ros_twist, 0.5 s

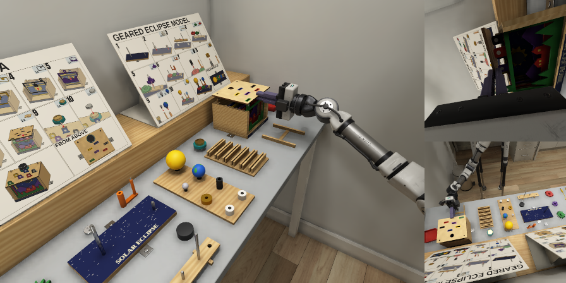R 834 -247 884, 99 16 1, 0 1 -100, 5. Base. Camera 348 462 1260, 60 -58 -55, -71 -70 -4

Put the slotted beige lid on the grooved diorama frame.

twist: {linear: {x: 0.000, y: -0.001, z: -0.022}, angular: {x: 0.00, y: 0.00, z: 0.00}}
gripper: {position: 0.000}
cmd_vel: {linear: {x: 0.000, y: 0.000}, angular: {z: 0.000}}
